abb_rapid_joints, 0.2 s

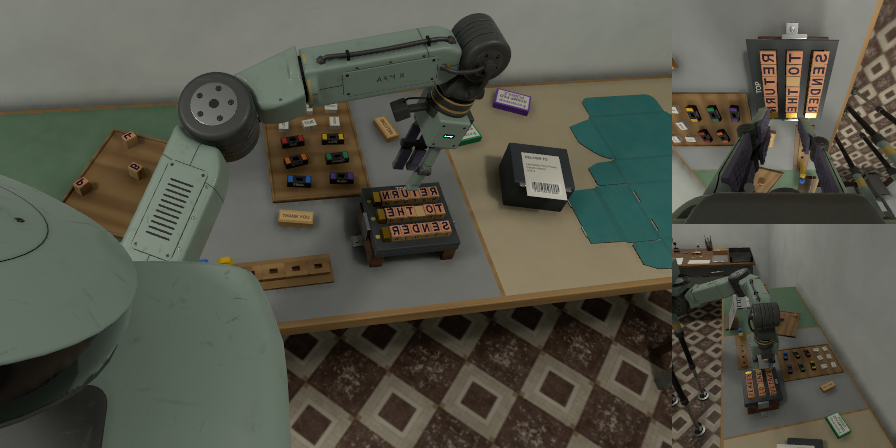R joints 17 114 91 67 -113 -110 1, 587 -432 172, -2 21 -98, -100 -6 1, 36. Torso joints 607. Base. Camera -33 -188 865, 59 -12 -80, -11 -99 7
MoveAbsJ [17.4,113.6,91.3,66.5,-112.6,-110.2,1.1], vmax, fine, tool0;
g_MoveTo 36.1;
Set_torso [607.5];
Set_base [0.0,0.0,0.0];

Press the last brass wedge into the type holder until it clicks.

MoveAbsJ [29.8,114.9,102.0,51.8,-115.0,-115.3,6.4], vmax, fine, tool0;
g_MoveTo 76.1;
Set_base [-0.1,0.1,0.0];
